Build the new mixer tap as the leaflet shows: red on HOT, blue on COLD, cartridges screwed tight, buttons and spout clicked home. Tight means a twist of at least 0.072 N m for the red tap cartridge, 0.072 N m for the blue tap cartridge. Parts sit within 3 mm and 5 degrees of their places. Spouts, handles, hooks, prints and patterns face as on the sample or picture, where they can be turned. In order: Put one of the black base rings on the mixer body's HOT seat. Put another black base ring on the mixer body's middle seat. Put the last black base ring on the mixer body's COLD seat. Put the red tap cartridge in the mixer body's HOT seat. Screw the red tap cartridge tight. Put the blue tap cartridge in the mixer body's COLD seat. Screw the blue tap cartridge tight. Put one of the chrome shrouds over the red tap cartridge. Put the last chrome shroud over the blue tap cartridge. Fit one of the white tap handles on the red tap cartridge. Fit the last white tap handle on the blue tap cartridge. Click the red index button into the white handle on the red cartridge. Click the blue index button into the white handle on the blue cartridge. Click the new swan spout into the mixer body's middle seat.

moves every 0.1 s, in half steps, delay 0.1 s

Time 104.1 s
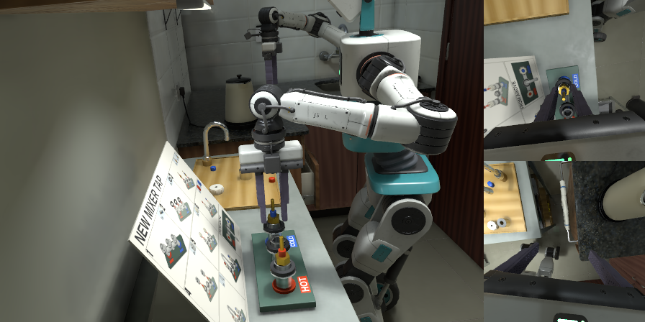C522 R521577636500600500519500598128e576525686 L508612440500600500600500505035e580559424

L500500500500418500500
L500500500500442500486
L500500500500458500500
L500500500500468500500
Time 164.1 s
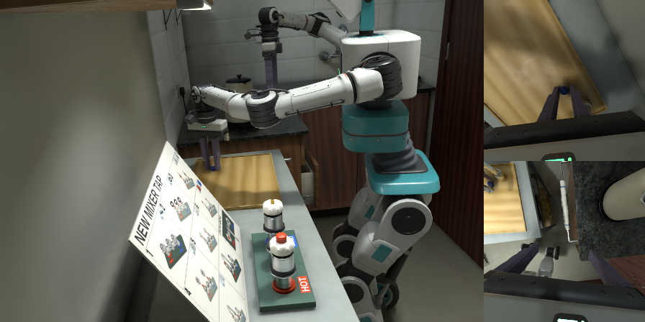C522 R521577636500600500519500598128e576525686 L462629560500600500408500539019e508564501

hold
L500496500
L501482496
L505468488
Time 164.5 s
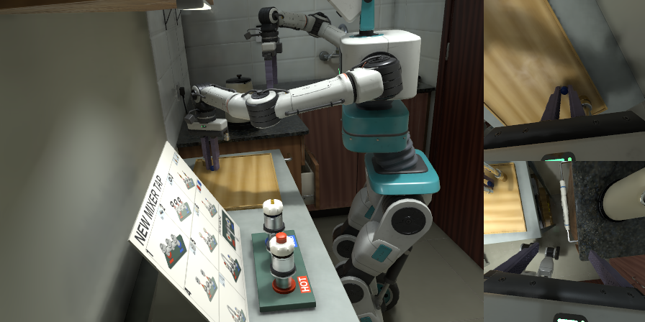C522 R521577636500600500519500598128e576525686 L462628560500600500408500539019e508564501

L513462464
L522460439
L529462419500500500500
L535468408
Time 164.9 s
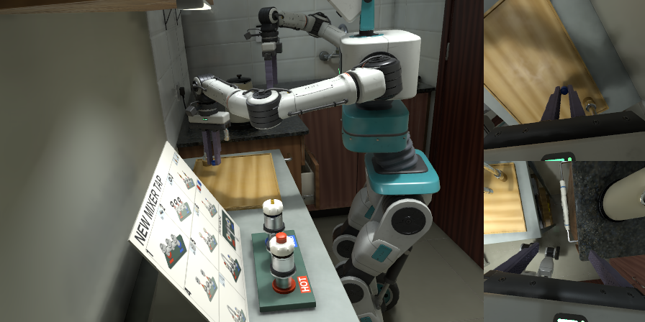C522 R521577636500600500519500598128e576525686 L465620550499600500408499539019e508561491

L536472404e526488403
L536474401
L536476401
L538478403
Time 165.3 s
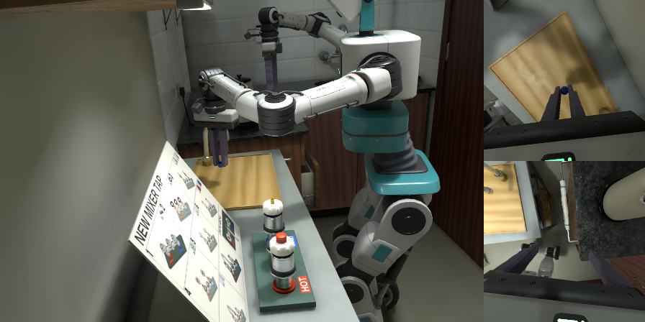C522 R521577636500600500519500598128e576525686 L472614532499600500408499539019e514559470

L536476401
L536476401
L538476403
L536476401
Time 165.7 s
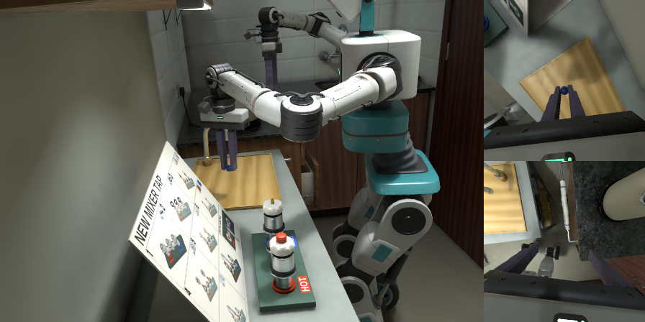C522 R521577636500600500519500598128e576525686 L480609510499600500408499539019e525558451

L536476401
L535476403
L535476403
L536476401
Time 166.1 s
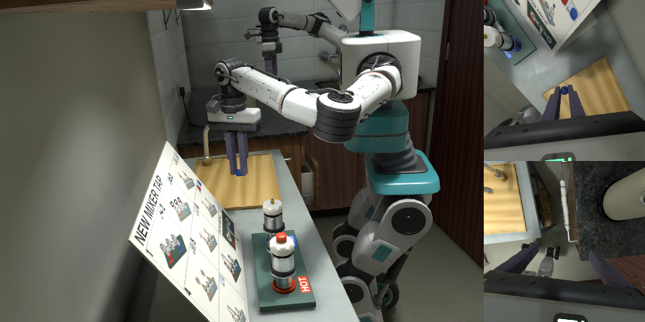C522 R521577636500600500519500598128e576525686 L489603485499600500408499539019e541554437

L538476403
L536476404
L535476403
L535478403
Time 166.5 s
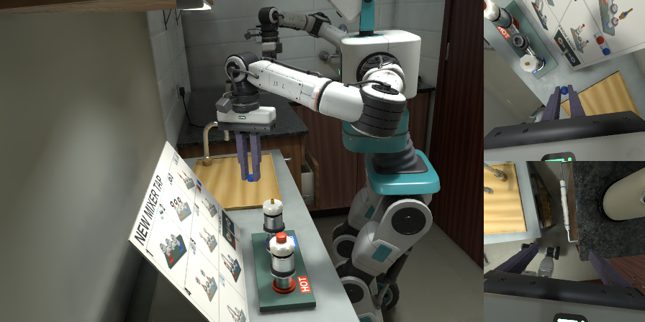C522 R521577636500600500519500598128e576525686 L497597464500600500408499539019e558550428

L535480406
L531482413
L525490429e539498492
L518498449
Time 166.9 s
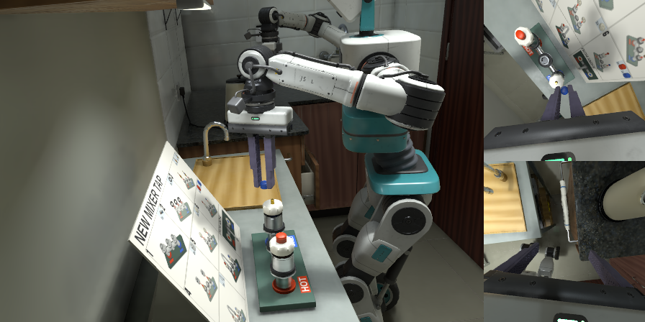C522 R521577636500600500519500598128e576525686 L504593444500600501408500539019e573547424

L510504474
L504508490
hold
L500502500
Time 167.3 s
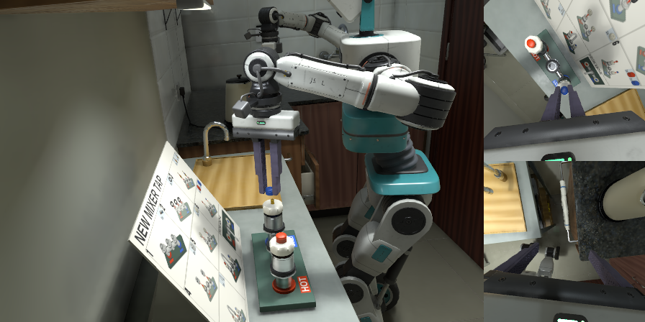C522 R521577636500600500519500598128e576525686 L506594439500600500408500539019e577547424

hold
hold
L503512508
L508522515
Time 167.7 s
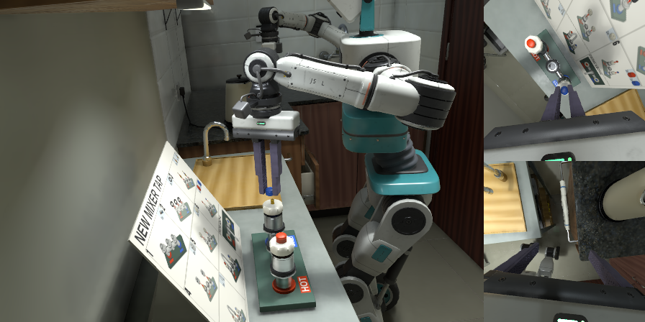C522 R521577636500600500519500598128e576525686 L506594439500600500408500539019e577547424

L506522511
L503518503
L500522500
L500526500
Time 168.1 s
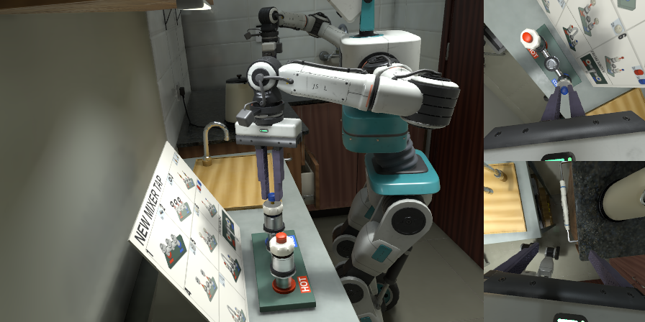C522 R521577636500600500519500598128e576525686 L507599441500600500408500539019e579547424

L500526500
L500530500
L500532500
hold
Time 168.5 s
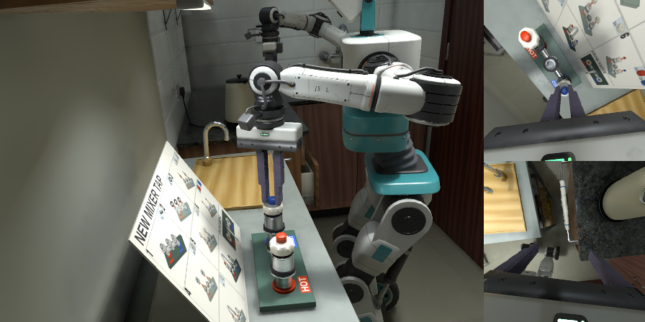C522 R522577636500600500519500598128e576525686 L507601441499600500408499539019e580546424

hold
L500522500
L500512500
L500504500
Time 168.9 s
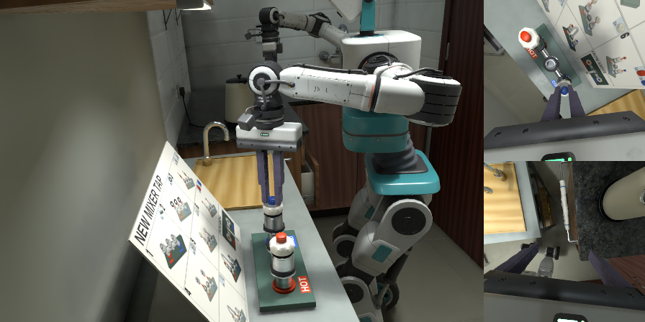C522 R522577636500600500519500598128e576526686 L507601441499600500408499539019e580546424

L500498500
L500496500
hold
hold
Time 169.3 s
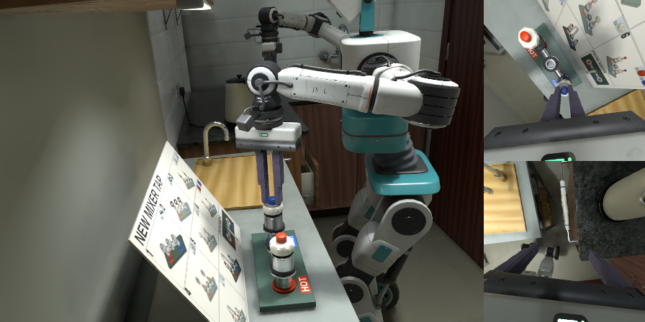C522 R521577636500600500519500598128e576526686 L507601441500600500408500539019e579547424

L500500500
hold
hold
hold
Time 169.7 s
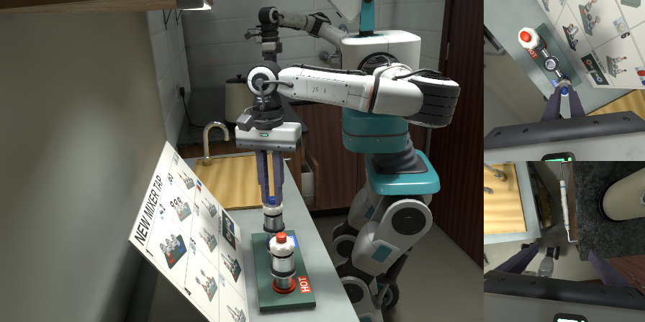C522 R521577636500600500519500598128e576525686 L507601441500600500408500539019e579546424

L500500500500500500514
hold
hold
hold
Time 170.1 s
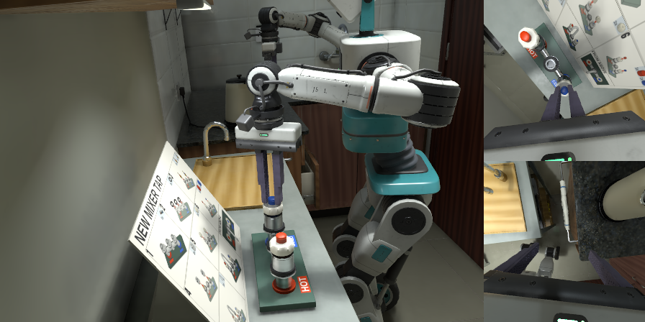C522 R521577636500600500519500598128e576525686 L507601441500600500408500539019e579546424

hold
hold
L500494503
L499478504
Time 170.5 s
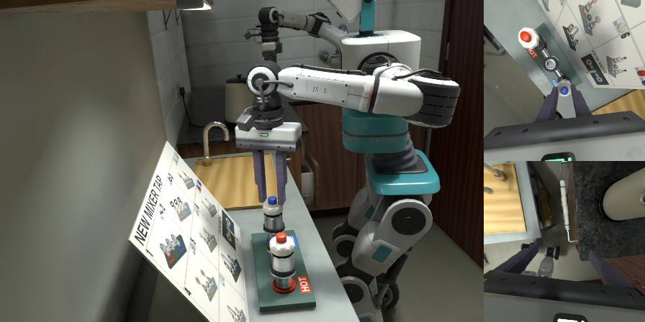C522 R521577636500600500519500598128e576525686 L507600441500600500408500539033e579546424

L494466516500504500500
L484468539500516500503
L474474563500522500500
L467480583500522500500
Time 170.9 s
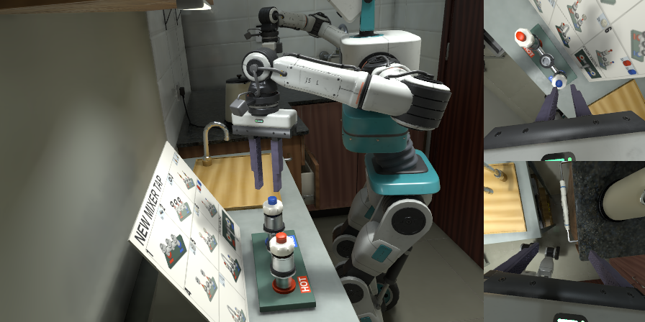C522 R522577636500600500519500598128e576525686 L506595445500600500410500544033e575547424

L464484596500522500500
L462488600500522500500
L461492599500520500500
L461494599500522500500
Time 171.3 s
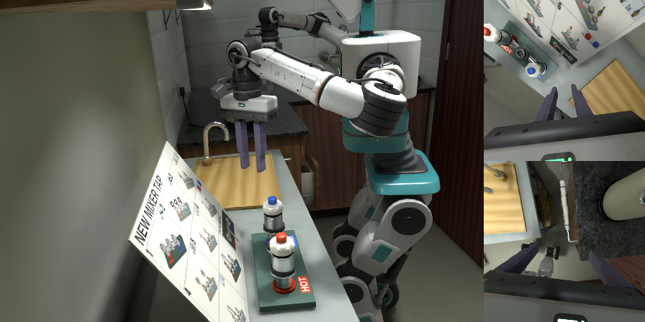C522 R521577636500600500519500598128e576525686 L497591468500600500420500560036e558550428

L462494600500524500500e415504545
L461494602503526500500e421492548
Re501500498 L462494600503526500500e430476553
L461492599500524500500e434464557
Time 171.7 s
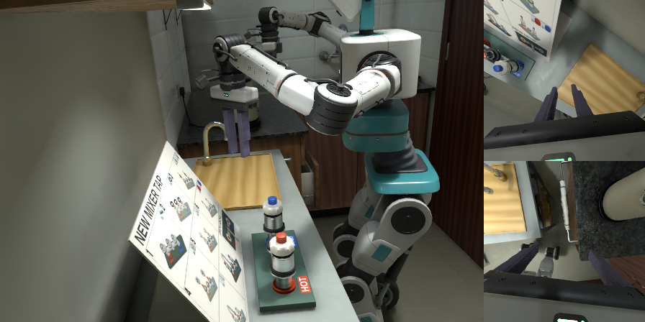C522 R521577636500600500519500598128e576525686 L488589490500600500433500574036e539550438

L461490599502524501500e437464562
L461492599502526501500e442462569
L461494599502526501500
L460492600502524501500
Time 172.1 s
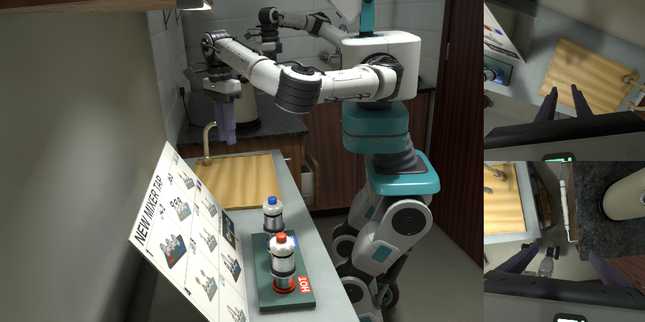C522 R521577636500600500519500598128e576525686 L480587512501600500448501585036e524542453

L461494602502524501500
L462494600502524501500
L461494599500526503500
L461494599500526503500e471482600
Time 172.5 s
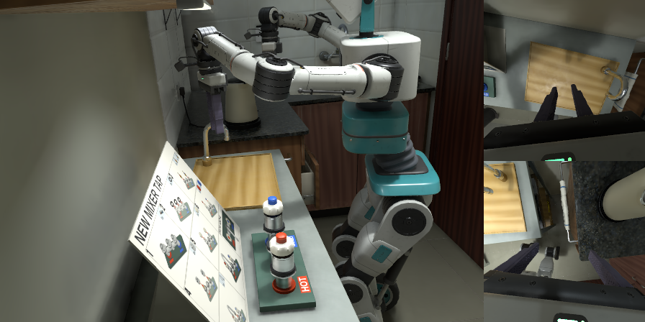C522 R521577636500600500519500598128e576525686 L471586534501600500465500594036e513540472

L462494600502522501500
L461492599502518501500
L459494598502518501500
L462498592500520503500
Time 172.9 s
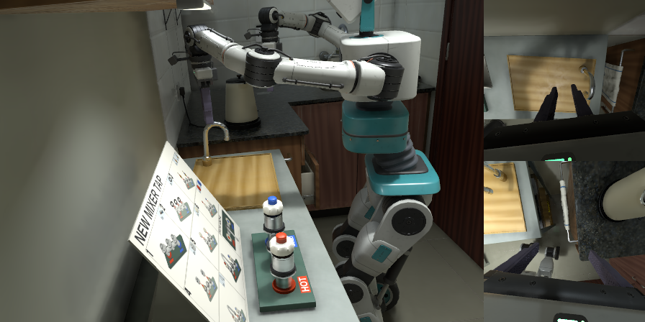C522 R521577636500600500519500598128e576525686 L464584553501600500479500598036e508536497

L467502580500520503500
L477504557502518501500
L485506532500516503500
L492508512
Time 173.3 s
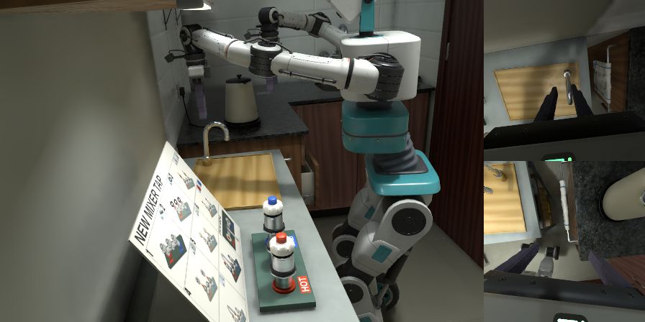C522 R521577636500600500519500598128e576525686 L457585572501600500495500600036e511535522

L496508502502502501500
L497506500
hold
hold
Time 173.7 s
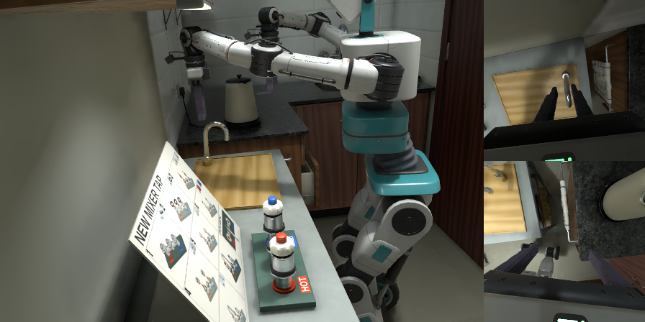C522 R521577636500600500519500598128e576525686 L456586572500600500498500600036e512535524

hold
L500518503499500504500
L502538507499500507500
L503560505499502507500e485526466
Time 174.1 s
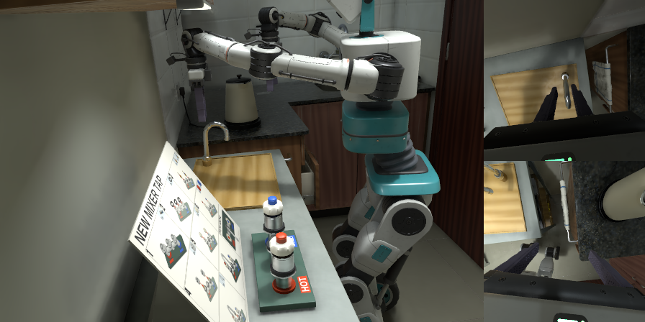C522 R521577636500600500519500598128e576525686 L456587573499600500498500600036e511536523

L500574506500502506500
L497584503502500504500
L494586500
L496580499500500500500
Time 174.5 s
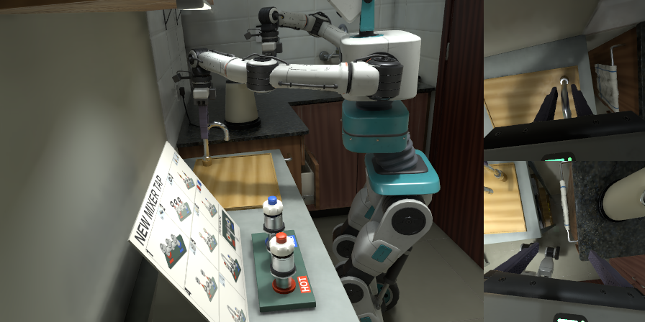C522 R521577636500600500519500598128e576525686 L456606574494600500499500600036e508544517

L496570499
L497550500
L497532500
L500514500
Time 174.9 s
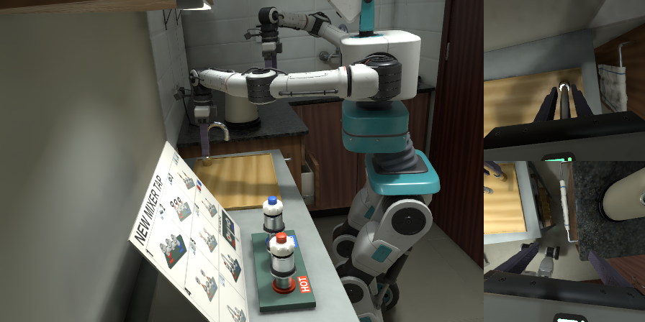C522 R521577636500600500519500598128e576525686 L455619574494600500499500600036e508552517

L500504500
hold
L500500500500500500472
hold
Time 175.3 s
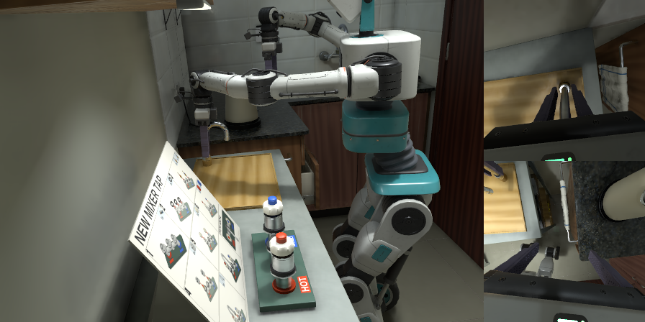C522 R521577636500600500519500598128e576525686 L455620574494600500499500600036e508553517

hold
hold
hold
hold
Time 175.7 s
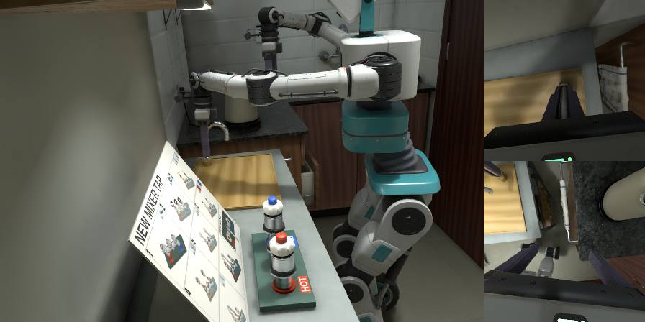C522 R521577636500600500519500598128e576525686 L455620574494600500499500600017e508553517

L500496500
L500482500
L500464497
Re498500499 L503456487e497472482
